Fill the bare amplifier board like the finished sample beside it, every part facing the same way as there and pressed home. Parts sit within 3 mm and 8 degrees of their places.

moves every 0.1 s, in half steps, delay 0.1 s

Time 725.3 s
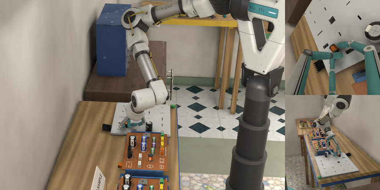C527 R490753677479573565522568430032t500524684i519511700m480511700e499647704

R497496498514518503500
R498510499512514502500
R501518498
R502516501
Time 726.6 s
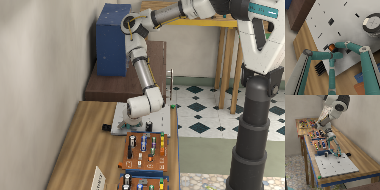C527 R490755677484568572515574434024t500524684i514505702m486506701e499650698

Ri481495495
Ri482497495m519496495
Ri483499496
hold
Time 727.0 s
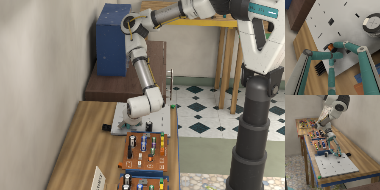C527 R490755678484568572515574434022t500524684i513502702m485505703e499650698

hold
R503476495
R506454490497500501500
R510434474486500497500
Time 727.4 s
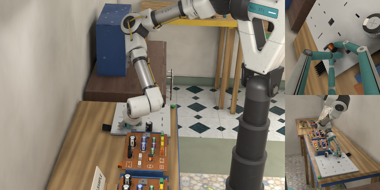C527 R490754677484568572515574434022t500524684i514503703m486504703e498650699

R515428458474500490500
R521428438459498484500e495434554
R525436424449498480500
R529446413445498480500
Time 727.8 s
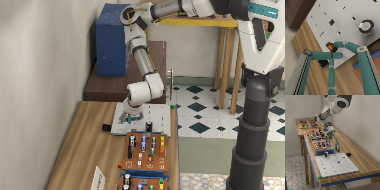C527 R492744670487577562518563425022t500524684i514503703m486504703e497643705

R531458405442496481500
R531466400440496480500
R531474400440496480500
R531480400442496481500
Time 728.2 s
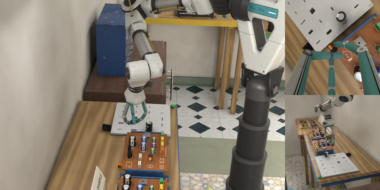C527 R497738653496594533526533409022t500524684i514503703m486504703e498634714

R532486399442496481500
R532490399441496483500
R532496399439496482500
R532500399438496483500
